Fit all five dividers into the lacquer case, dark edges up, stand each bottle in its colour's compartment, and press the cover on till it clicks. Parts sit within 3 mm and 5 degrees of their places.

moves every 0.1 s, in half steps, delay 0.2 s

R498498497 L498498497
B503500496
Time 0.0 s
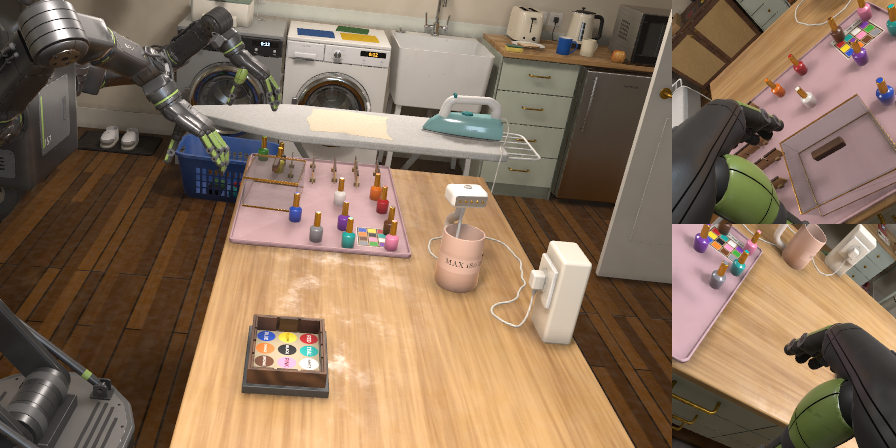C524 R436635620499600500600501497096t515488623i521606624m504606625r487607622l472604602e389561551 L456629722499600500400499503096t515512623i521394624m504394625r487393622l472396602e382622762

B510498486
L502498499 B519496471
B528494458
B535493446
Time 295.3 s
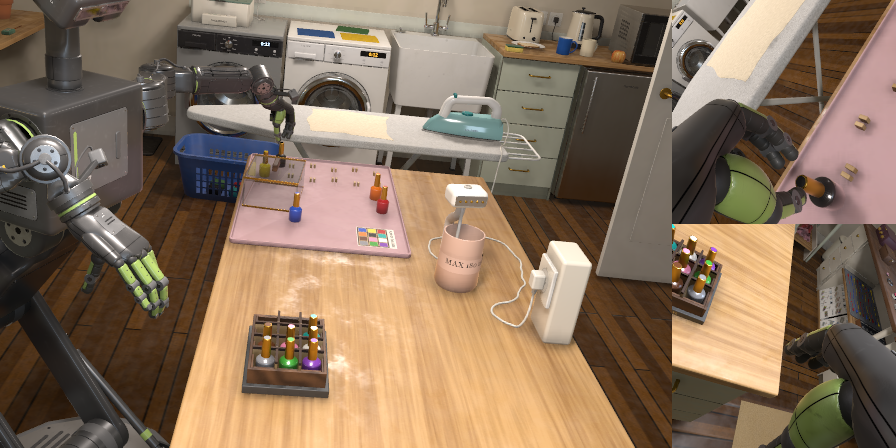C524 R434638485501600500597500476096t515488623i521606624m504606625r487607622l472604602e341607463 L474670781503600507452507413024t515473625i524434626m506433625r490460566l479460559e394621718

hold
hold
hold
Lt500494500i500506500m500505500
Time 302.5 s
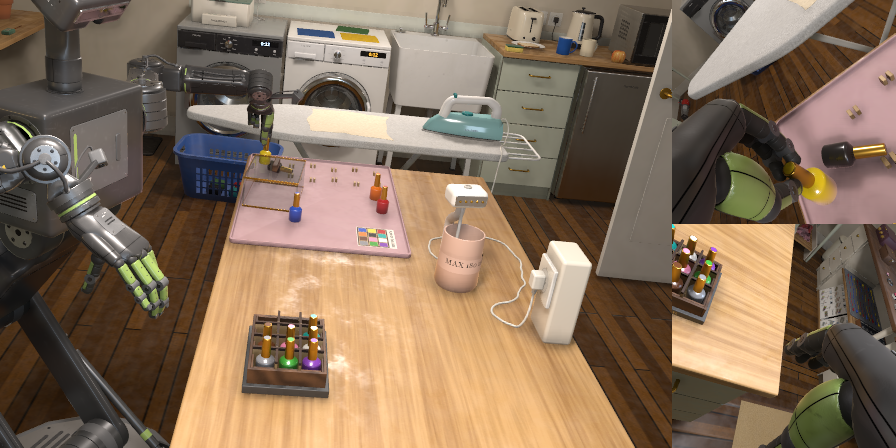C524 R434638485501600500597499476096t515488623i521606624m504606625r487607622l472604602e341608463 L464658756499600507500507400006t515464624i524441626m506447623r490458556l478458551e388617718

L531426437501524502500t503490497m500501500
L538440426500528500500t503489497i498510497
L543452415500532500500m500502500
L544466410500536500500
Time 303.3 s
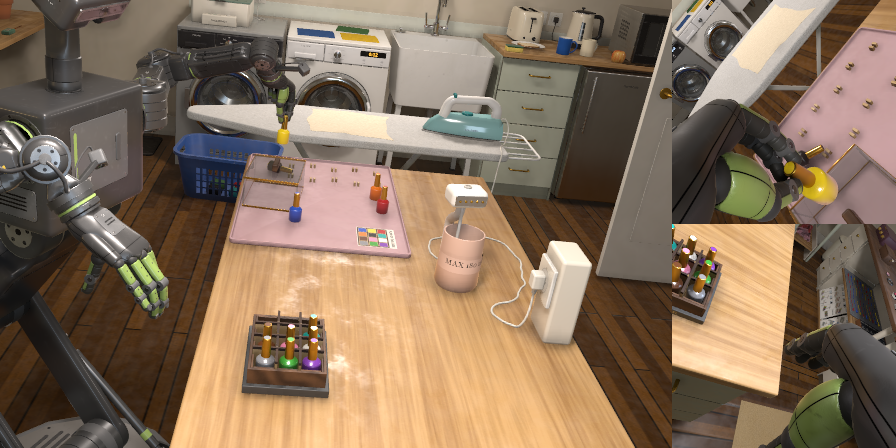C524 R434638485500600500597500476096t515488623i521606624m504606625r487607622l472604602e341608463 L479637726502600507461508408004t515464624i524441626m506449623r489457556l478458551e398614719

L541498409500538500500t502497499i499506498m500497501r500501502l501501502
L540498407500538500500t501497499i499505498m500498501r500501503l501501503
L541498405500536500500r500501503l501501503
L537500402498536501500t501494498r500501503
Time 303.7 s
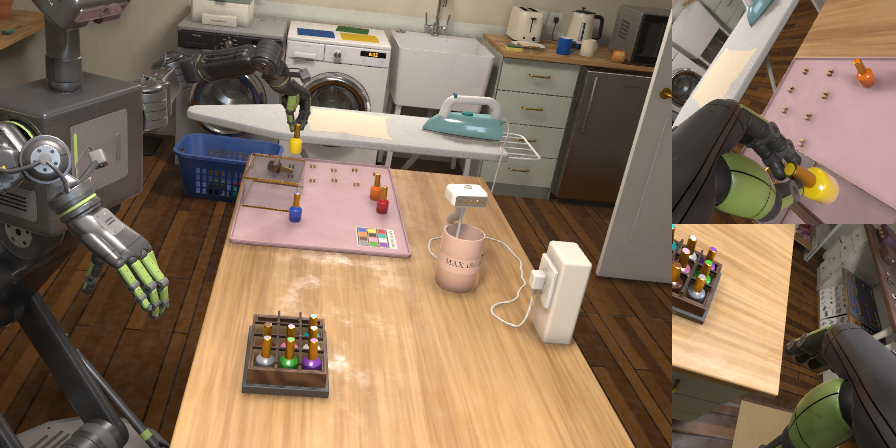C524 R434638485500600500597500476096t515488623i521606624m504606625r487607622l472604602e341608463 L489637704504600506434507426008t515466625i524442626m506445624r490458558l478459552e408613719

L534498402497534499500t502492498i499505499m500501500r500500501
L530498399499532498500t502491497i499506498m500502499r500500499l500500499
L529498398500532500500t502490498i499507498r500499497l500499498
L526500397500532500500t502492498
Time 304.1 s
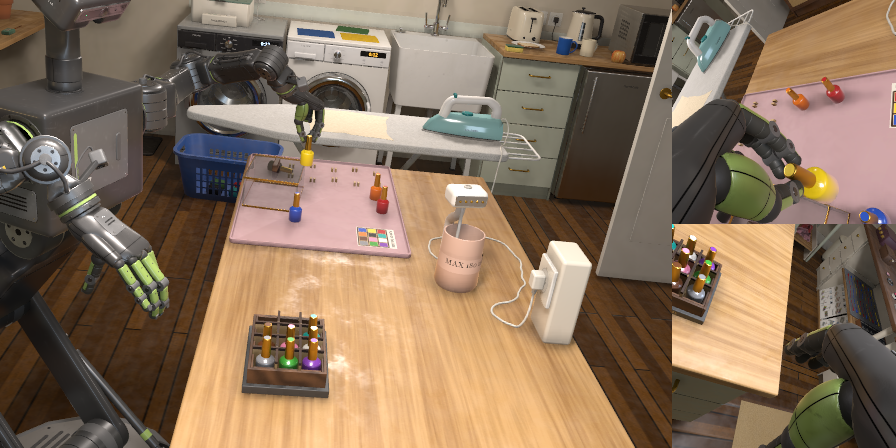C524 R434638485500600500597500476096t515488623i521606624m504606625r487607622l472604602e341608463 L496637684505600504418507443007t515465624i524441626m506445624r490458560l479460554e422612718

L523500399500530500500t502493498r500499498l500499498
L519498397498528501500t502494498
L516498396498526501500t502496499i498506498m500499501l501500500
L513498399500524500500t502497499r500501501l501501501
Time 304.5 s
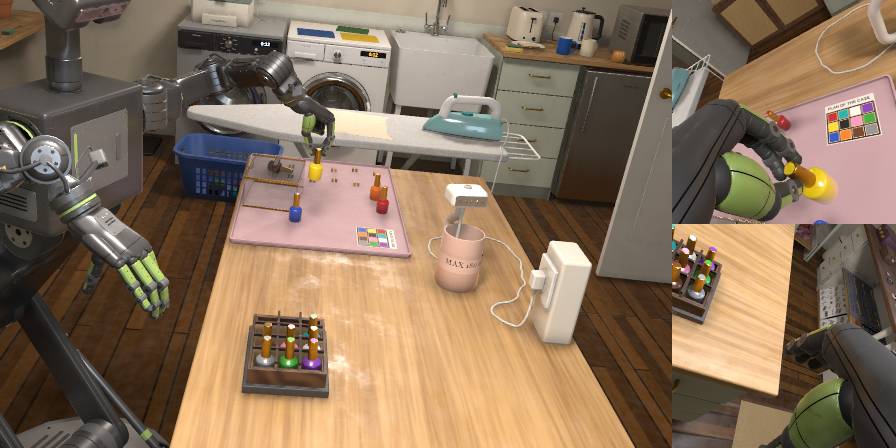C524 R434638485500600500597500476096t515488623i521606624m504606625r487607622l472604602e341608463 L502637662506600504407506464006t515464624i525441626m506446624r490457557l478458552e438612712

L509498396499522498500r500501502l501501502e571492452
L506498396497522499500i499505498m500499500e567486449
L503498398500520500500r500500502l500500502e568490444
L500500397500520500500t502494498i499505498r500500501
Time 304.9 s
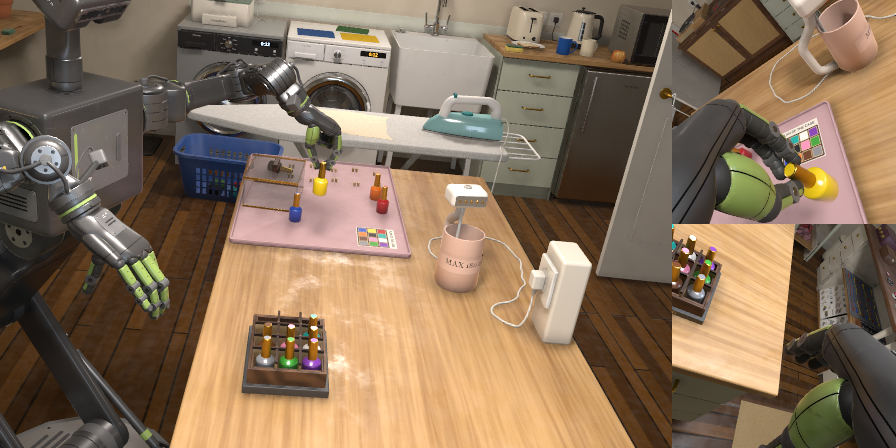C524 R434638485500600500597500476096t515488623i521606624m504606625r487607622l472604602e341608463 L506637636506600502402506483008t515466624i524442626m506445625r490458559l479459553e455610701

L498498397500518500500t502491497i499506498m500501499r500500499l501500500
L495498396498516501500t502489497i499508498m500503499l500500498
L490498397497516499500t502487496i498509497m500504498r500499497l500499498
L489498398499514498500t502486496i498511496l500499498
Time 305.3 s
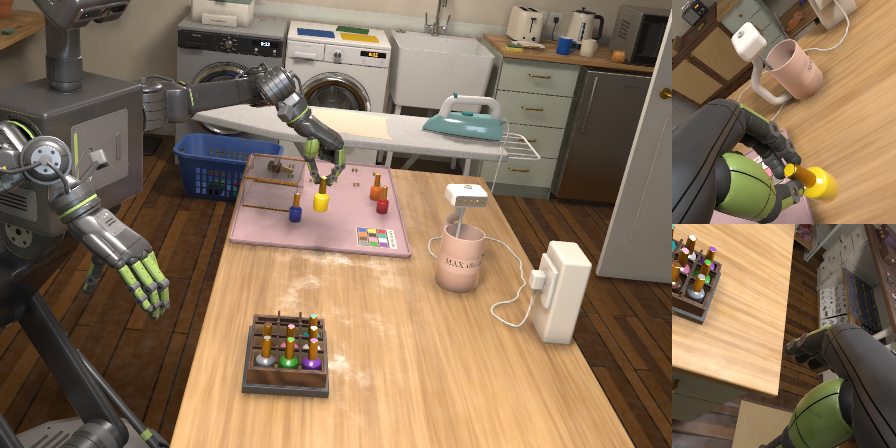C524 R434638485500600500597500476096t515488623i521606624m504606625r487607622l472604602e341607463 L506638612505600501400505497006t515465624i524441626m506446624r490458559l479459553e470609685

L485498400500512500500t503489496i498510496r500499498e542488411
L482498399500512500500t503491498m500500501e536488415
L482498399499512498500t504493498i498509497m500499501e530494409
L482500399497512499500t504494498m500498501e522492409
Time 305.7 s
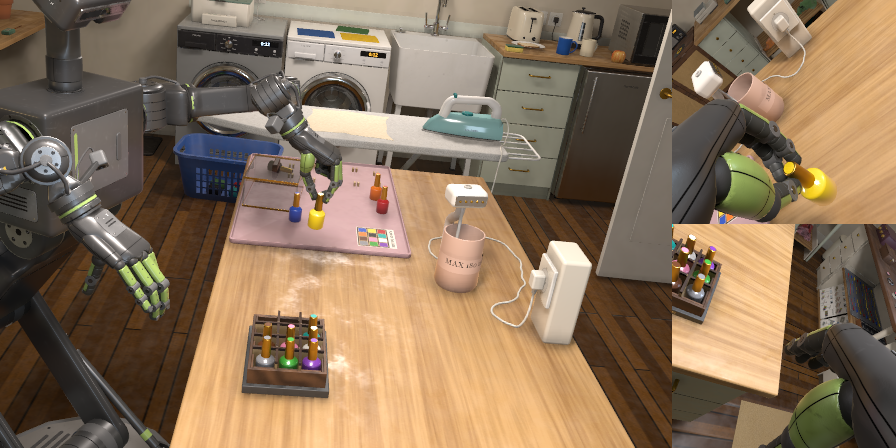C524 R434639485500600500597500476096t515488623i521606624m504606625r487607622l472604602e341608463 L503638589505600501400505507003t514463624i525441626m506449623r490457557l478458551e480607666

L481504400498512501500t504494499i498508498
L481506400500512500500t503495499i498507498m500498501
L481512400499510498500
L482518402499510498500t502495499i499506498m500498501r500500501l500500501
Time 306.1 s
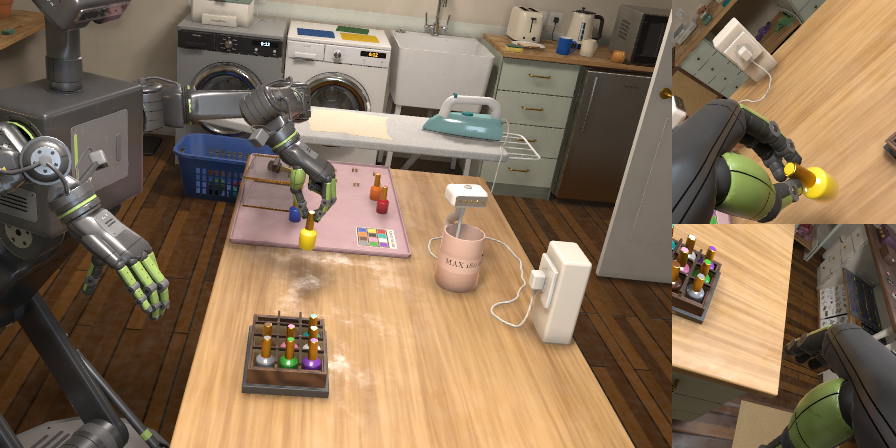C524 R434638484500600500597500476096t515488623i521606624m504606625r487607622l472604602e341608463 L500639569505600500401505515006t515465624i524441626m506447623r490457556l478458551e484606645

L483526411497510499500t501496499i499505498r500501502l500501502
L485536426497508499500t501497499i499504498r500501503l501501503e493512438
L489540450500506500500t501497499i499503499m500499500r500501503l501501503
L495532477r500501503l501501503
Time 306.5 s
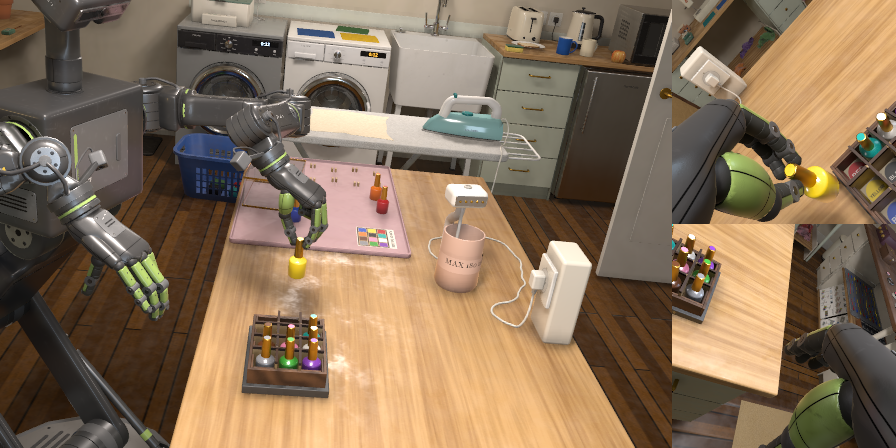C524 R434639484500600500597500476096t515488623i521606624m504606625r487607622l472604602e341608463 L496644547505600500403505522008t515466625i524442626m506445625r490458558l478459553e483609627

L498520494497502499500t501494498i499505499
L499508503t501492497i499506498m500502499r500500499l500500499
Lt501492498i499507498r500499498
Lt502491498r500500497
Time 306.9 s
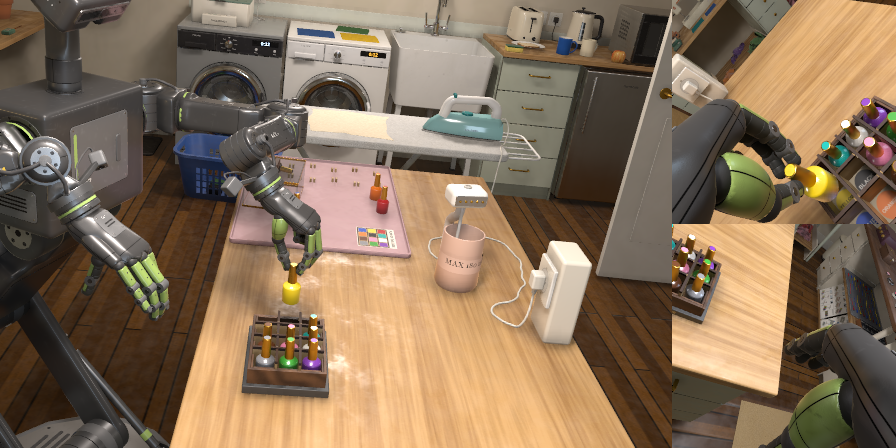C524 R434638485500600500597500476096t515488623i521606624m504606625r487607622l472604602e341608463 L495651542505600499403505525008t515465624i524441626m506444624r490459561l479460556e482611625

Lt503489497i499509497m500502499r500499497l500499498
Lt503490497l500499498
Lt502492498i498508497l500499498
L497498507t502494499m500500501r499499499
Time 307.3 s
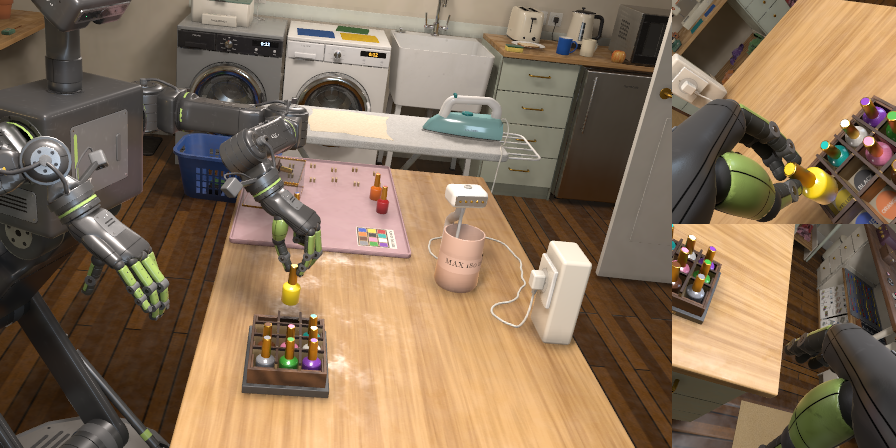C524 R434638484500600500597500476096t515488623i521606624m504606625r487607622l472604602e341608463 L495651542506600499403506525005t515464624i525441626m506447623r490458558l478459553e482611625

L495498508t503495499i498507498m500499501
Lt503495499
Lt503496499i499506499m500498501r500501502l501501501
Lt502497499i499505499r500501503l501501502
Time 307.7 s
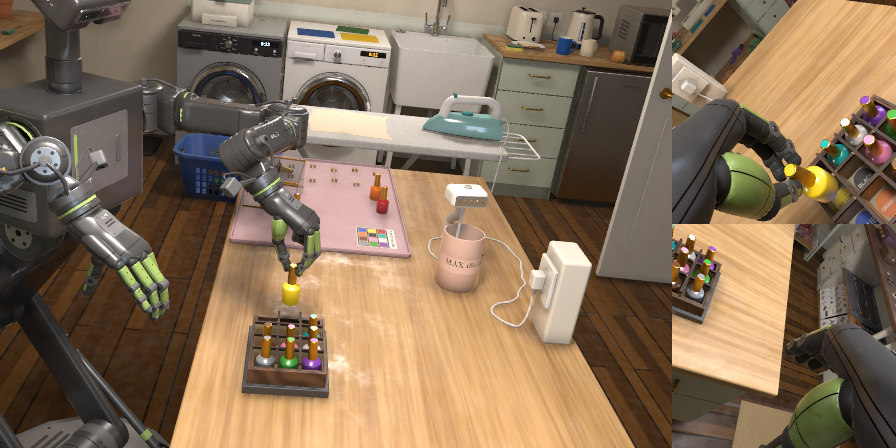C524 R434638485500600500597500476096t515488623i521606624m504606625r487607622l472604602e341608463 L495651543506600499403506525006t515465625i524441626m506447624r490457557l478459552e483611625

Lt501497499i499504499m500498501r500501504l501501503
L500504504t501497499r500501503l500501503
L500514507r500501503l500501503
L501526509499500498500t501497499m500499500
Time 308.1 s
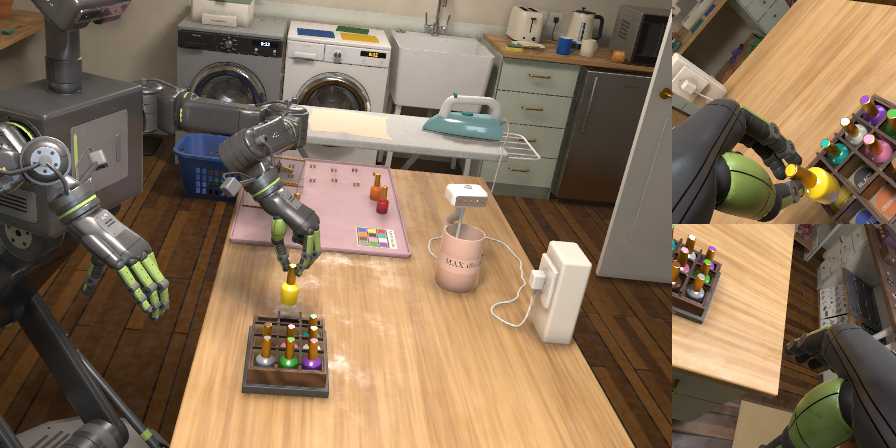C524 R434639484500600500597500476096t515488623i521606624m504606625r487607622l472604602e341608463 L495651543506600499403506525008t515466625i524442626m506445625r490458561l479460555e483612625

L501536509i500503499r500501502l501500502
L501540509r500500502
L499538506
L499536503t501495499i499504499m500501500
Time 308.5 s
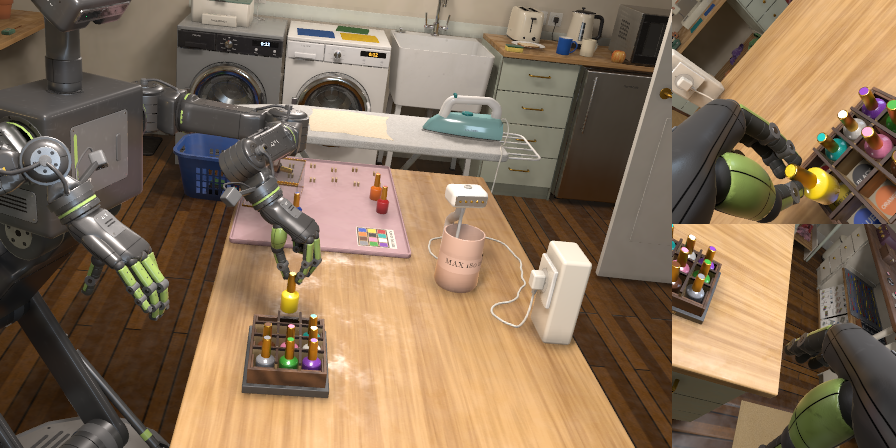C524 R434638485500600500597500476096t515488623i521606624m504606625r487607622l472604602e341608463 L496658544506600499403506525009t515466625i524442626m506444625r490459563l479461557e483616627

L499540503t501494499r500500499l500500499
L499538503i499504498r500500498e499514503
L499528503t501495499l500500498
L499516503t502496499
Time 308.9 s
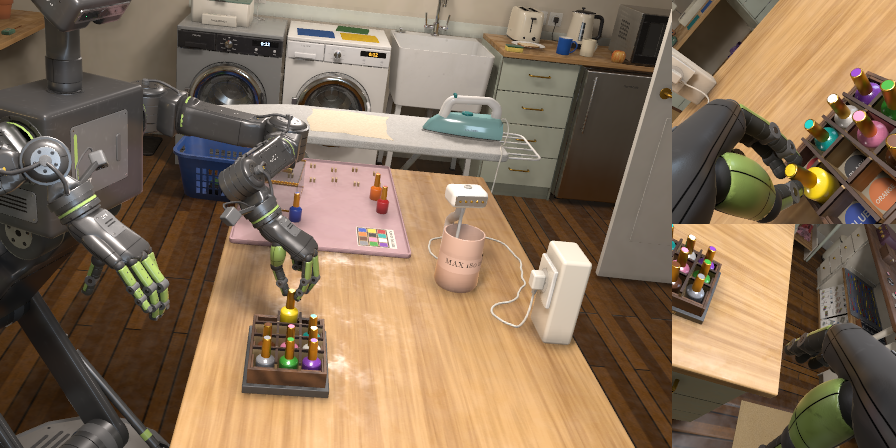C524 R434638484500600500597500476096t515488623i521606624m504606625r487607622l472604602e341608463 L496667544506600499403506525008t515465625i524441626m506445625r490459563l479460557e483621627

Lt501497499i499504499
Lm500499500r500500501l500500501
Lt501497499
Li499503499
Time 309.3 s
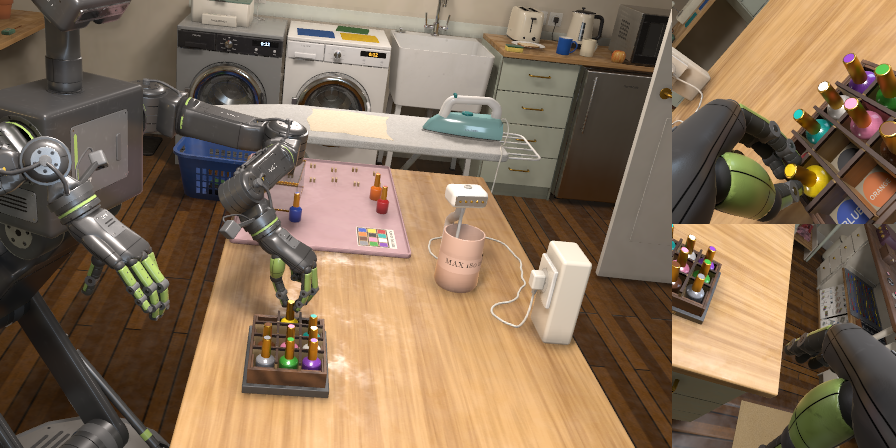C524 R434639485500600500597500476096t515488623i521606624m504606625r487607622l472604602e341608463 L496671544506600499403506525008t515466625i524441626m506445625r490459562l478460556e483622627

Lt501499500i500501500
Lt500500501i500499500m500501500r500500499l500500499
Lt500502500i500497500m500498500
Lt500504500i500496500m500496500
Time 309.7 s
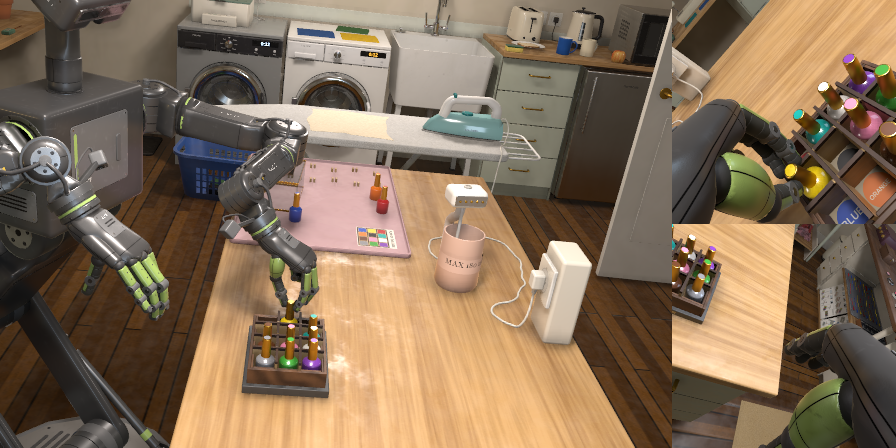C524 R434639485500600500597500476096t515488623i521606624m504606625r487607622l472604602e341608463 L496670544506600499403506525009t515466625i524441626m506444625r490459563l478460557e483622627

Lt500506499i500494499m500492500r500500501l501500501
Lt500504499i500496499r500500502
Li499498499
Lr500500502l500500502
